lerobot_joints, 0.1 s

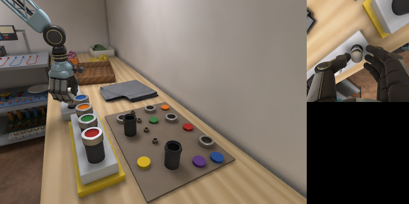R joints -31 48 -47 123 -118 -38 -54, 588 -67 909, 0 0 -100, -99 12 0, 41, tips 0 -33 176, 30 30 178, 0 31 178, -30 30 178. Torso joints 583. Camera -123 -554 1279, 88 9 -46, 11 -99 2
{"j1.pos": -31.4, "j2.pos": 47.7, "j3.pos": -47.3, "j4.pos": 123.3, "j5.pos": -117.6, "j6.pos": -37.9, "j7.pos": -53.9, "grip.pos": 27, "thumb_x.pos": 0.0, "thumb_y.pos": -33.2, "thumb_z.pos": 176.4, "index_x.pos": 30.3, "index_y.pos": 30.4, "index_z.pos": 178.2, "middle_x.pos": 0.0, "middle_y.pos": 30.7, "middle_z.pos": 178.4, "ring_x.pos": -30.3, "ring_y.pos": 30.2, "ring_z.pos": 178.0, "t1.pos": 582.5}

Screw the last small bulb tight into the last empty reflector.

{"j1.pos": -28.0, "j2.pos": 45.3, "j3.pos": -42.7, "j4.pos": 123.3, "j5.pos": -121.9, "j6.pos": -34.6, "j7.pos": -74.7, "grip.pos": 26, "thumb_x.pos": 0.0, "thumb_y.pos": -32.9, "thumb_z.pos": 176.5, "index_x.pos": 30.3, "index_y.pos": 30.5, "index_z.pos": 178.1, "middle_x.pos": 0.0, "middle_y.pos": 30.5, "middle_z.pos": 178.5, "ring_x.pos": -30.3, "ring_y.pos": 30.3, "ring_z.pos": 178.0, "t1.pos": 582.5}
